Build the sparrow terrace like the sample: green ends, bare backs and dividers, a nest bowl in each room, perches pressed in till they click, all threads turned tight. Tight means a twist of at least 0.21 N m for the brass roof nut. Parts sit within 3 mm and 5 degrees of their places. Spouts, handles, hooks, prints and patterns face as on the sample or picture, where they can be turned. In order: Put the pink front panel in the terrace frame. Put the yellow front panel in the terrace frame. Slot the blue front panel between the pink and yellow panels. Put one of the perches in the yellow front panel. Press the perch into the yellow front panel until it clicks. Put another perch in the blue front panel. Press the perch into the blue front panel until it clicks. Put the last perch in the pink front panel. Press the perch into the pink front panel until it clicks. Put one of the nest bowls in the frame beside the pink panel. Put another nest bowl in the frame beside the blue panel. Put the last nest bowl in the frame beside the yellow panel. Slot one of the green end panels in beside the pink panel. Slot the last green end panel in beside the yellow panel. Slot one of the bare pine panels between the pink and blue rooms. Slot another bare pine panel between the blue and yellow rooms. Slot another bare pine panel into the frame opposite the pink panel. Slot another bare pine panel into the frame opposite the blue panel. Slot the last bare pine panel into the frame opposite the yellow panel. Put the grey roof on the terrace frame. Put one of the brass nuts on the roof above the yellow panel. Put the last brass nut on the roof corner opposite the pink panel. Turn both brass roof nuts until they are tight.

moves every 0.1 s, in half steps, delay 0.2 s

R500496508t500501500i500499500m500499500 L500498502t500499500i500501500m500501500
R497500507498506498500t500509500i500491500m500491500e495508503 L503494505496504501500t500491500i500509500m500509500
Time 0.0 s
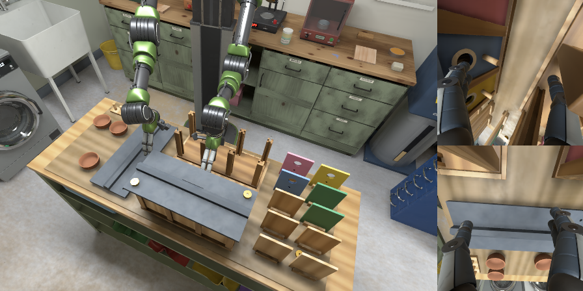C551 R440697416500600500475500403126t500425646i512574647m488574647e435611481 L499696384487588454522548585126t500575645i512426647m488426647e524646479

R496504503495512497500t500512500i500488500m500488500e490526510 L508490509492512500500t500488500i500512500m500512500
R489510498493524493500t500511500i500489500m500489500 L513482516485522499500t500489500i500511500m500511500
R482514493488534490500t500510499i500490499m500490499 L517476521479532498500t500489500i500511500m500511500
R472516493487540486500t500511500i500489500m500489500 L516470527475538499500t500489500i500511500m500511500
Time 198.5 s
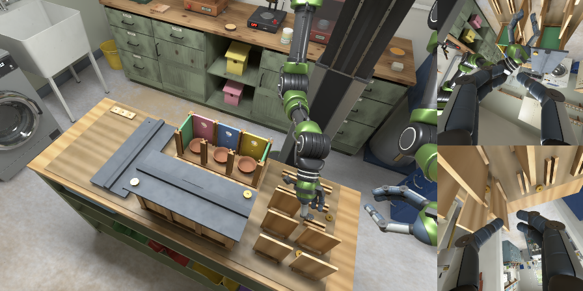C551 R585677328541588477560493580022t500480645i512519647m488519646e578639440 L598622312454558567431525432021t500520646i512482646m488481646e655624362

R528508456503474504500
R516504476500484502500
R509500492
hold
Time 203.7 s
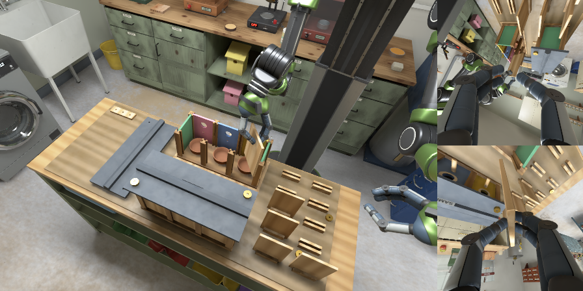C551 R533639374516590460597493522003t500489645i512509646m488509646e567647458 L598622312454558567431525432021t500520646i512482646m488481646e655624362

R414504607504544497500
R417508611502544498500
R421508612500542498500
R426510609498540500500
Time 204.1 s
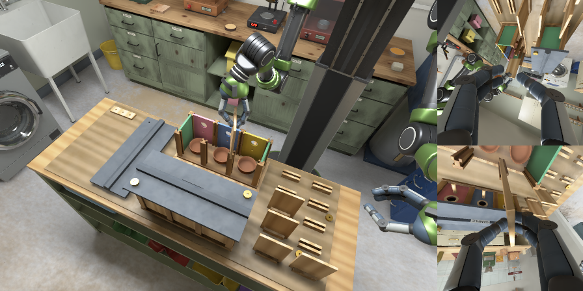C551 R517640392506591459599491494003t500489645i512509646m488509646e565649465 L598622312454558567431525432021t500520646i512482646m488481646e655624362

R441510592498532500500
R457508570498524502500
R473508546498516502500
R483510528
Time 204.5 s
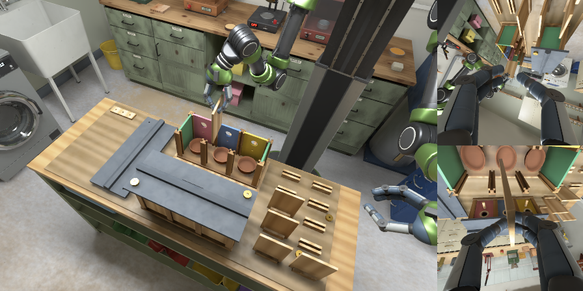C551 R504642411497590457595490471003t500489645i512509646m488509646e564651473 L598622312454558567431525432021t500520646i512482646m488481646e655624362

R491514516500506502500
R496516509
R499514506
hold
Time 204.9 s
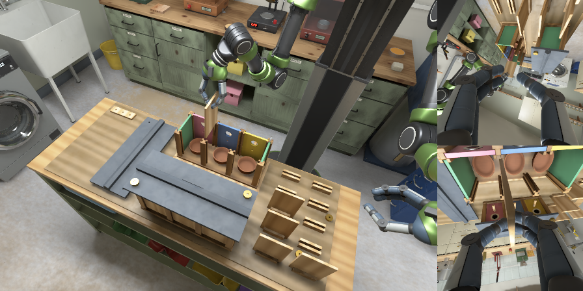C551 R500644417493590457593490464003t500489645i512509646m488509646e566652476 L598622312454558567431525432021t500520646i512482646m488481646e655624362

hold
hold
hold
hold
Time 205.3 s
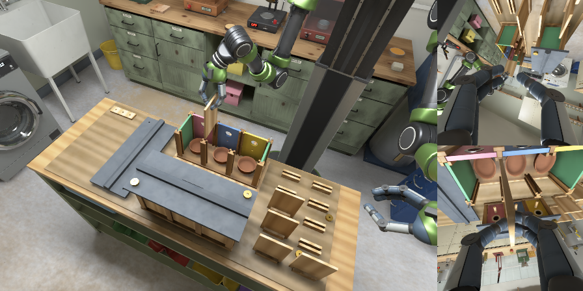C551 R499646417492590458592491463003t500489645i512509646m488509646e567652477 L598622312454558567431525432021t500520646i512482646m488481646e655624362

hold
R502498502
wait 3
R500504502
R498508502
R498512502
R500512502
R500514502
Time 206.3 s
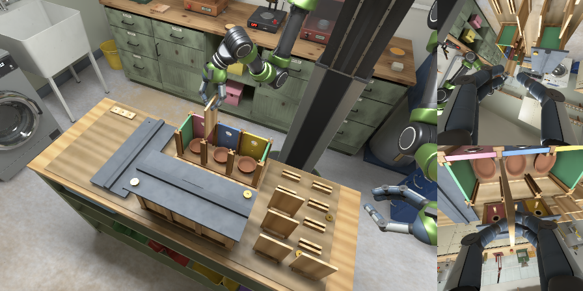C551 R499646417492590458593491463003t500489645i512509646m488509646e567652478 L598622312454558567431525432021t500520646i512482646m488481646e655624362

R500512502
R501508504
hold
hold
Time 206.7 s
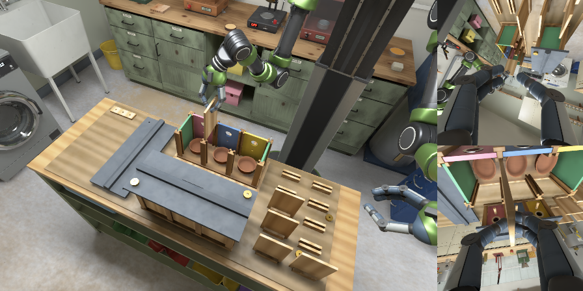C551 R499649417492590458593491463003t500489645i512509646m488509646e568652479 L598622312454558567431525432021t500520646i512482646m488481646e655624362

hold
R502522502
R502546502
R502574502
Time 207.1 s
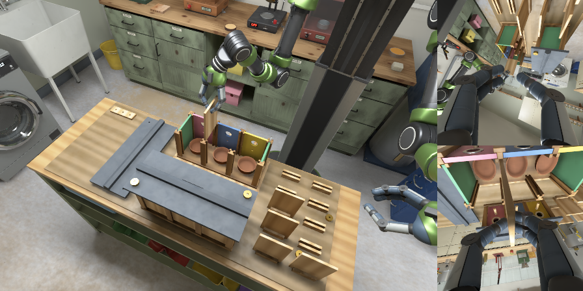C551 R499649417492590458592491463003t500489645i512509646m488509646e569653479 L598622312454558567431525432021t500520646i512482646m488481646e655624362

R501588504498500498500
R501596504
R501598504
R502594502
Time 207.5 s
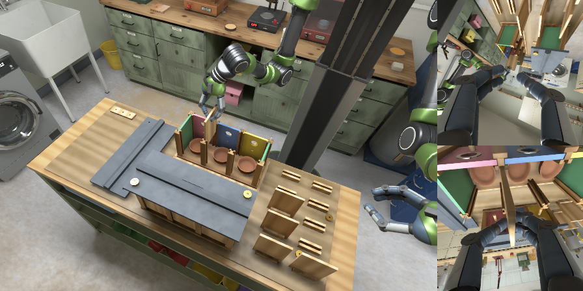C551 R499662417493590457592490463003t500489645i512509646m488509646e574654484 L598622312454558567431525432021t500520646i512482646m488481646e655624362

R502586502t500512495m500488495
R502568502
R502548502
R502532502
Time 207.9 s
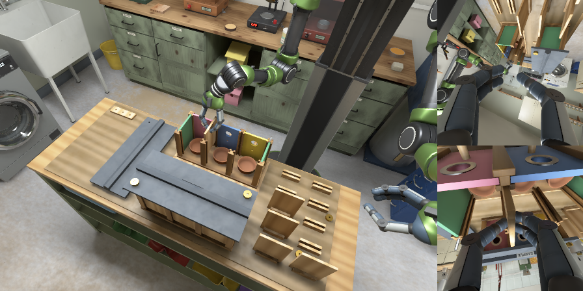C551 R499679417493590457592490463003t500489645i512509646m488509646e580654489 L598622312454558567431525432021t500520646i512482646m488481646e655624362

R502526502
R502524502
R502520502
R502514500
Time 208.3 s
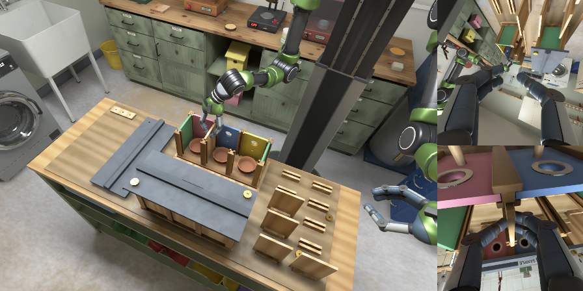C551 R499685417493590457592490463003t500489645i512509646m488509646e582654491 L598622312454558567431525432021t500520646i512482646m488481646e655624362

hold
hold
hold
hold
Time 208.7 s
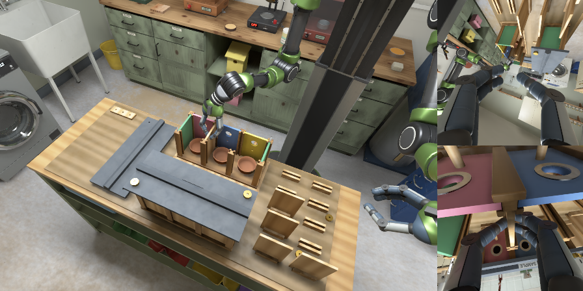C551 R499687417493590457592490463003t500489645i512509646m488509646e582654491 L598622312454558567431525432021t500520646i512482646m488481646e655624362

Rt500506498i500495498m500495498
Rt500499500i500499500m500499500
Rt500498500i500502500m500501500
Rt500498500i500503500m500503500
Rt500497500i500504500m500504500
R500498502t500494500i500508500m500508500
Rt500493500
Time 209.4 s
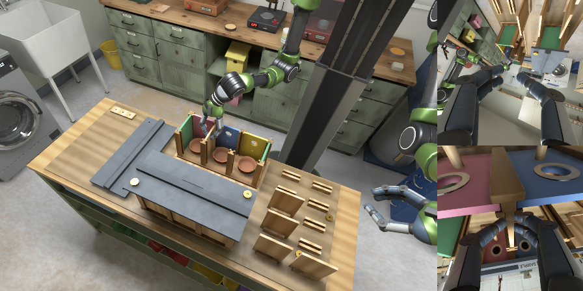C551 R499688417493590457592490463007t500486645i512510646m488510646e582654491 L598622312454558567431525432021t500520646i512482646m488481646e655624362

Rt500496500i500506500m500506500
hold
hold
R500484502
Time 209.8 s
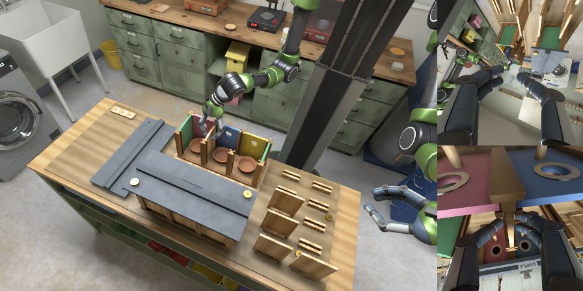C551 R499688417493590457592490463020t500480645i512517646m488517646e582654491 L598622312454558567431525432021t500520646i512482646m488481646e655624362

R500460502
R509438494500496500500
R524428479500486500500
R543436463498474500500
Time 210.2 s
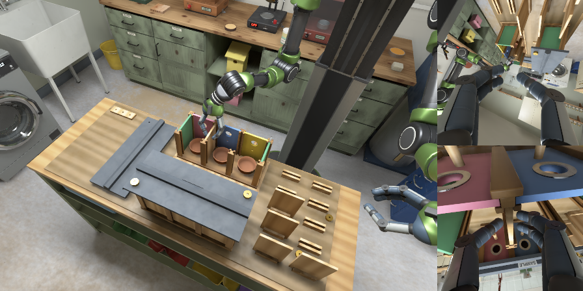C551 R499685417493590457592490463022t500480645i512519646m488519646e582654491 L598622312454558567431525432021t500520646i512482646m488481646e655624362

R560452445498464498500
R569470437498458498500
R574482432498454498500
R576488433496452499500
